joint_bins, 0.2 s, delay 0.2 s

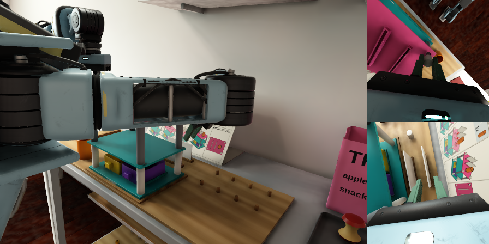R joints 116 32 -95 71 -65 66 -56, 621 -128 110, 1 49 -87, 100 -1 1, 30. L joints 132 25 -79 119 111 -97 126, 354 59 265, -2 -1 -100, -49 87 0, 21. Torso joints 403. Base. Camera -61 -621 417, 76 58 -29, 62 -78 5

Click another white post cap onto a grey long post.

128 128 128 128 128 128 128 69 124 128 125 131 123 131 129 28 128 128 128 128
